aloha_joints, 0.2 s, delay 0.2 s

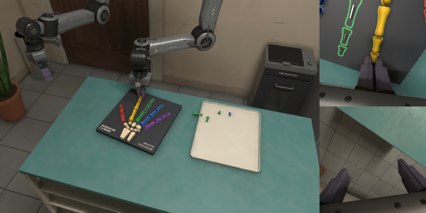R joints 29 3 0 79 9 -108 22, 584 -277 187, 0 1 -100, 52 85 0, 94. L joints 5 2 -48 90 73 -95 171, 353 60 35, 0 0 -100, 28 -96 0, 8. Torso joints 573. Base. Camera 1099 608 892, -60 -36 -72, -51 86 0
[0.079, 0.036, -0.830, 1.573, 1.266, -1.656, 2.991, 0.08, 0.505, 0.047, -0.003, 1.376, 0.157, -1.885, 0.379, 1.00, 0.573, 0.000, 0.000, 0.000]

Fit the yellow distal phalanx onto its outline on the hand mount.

[0.050, 0.011, -0.787, 1.557, 1.255, -1.617, 2.960, 0.00, 0.503, 0.047, -0.004, 1.379, 0.157, -1.887, 0.379, 1.00, 0.573, 0.000, 0.000, 0.000]
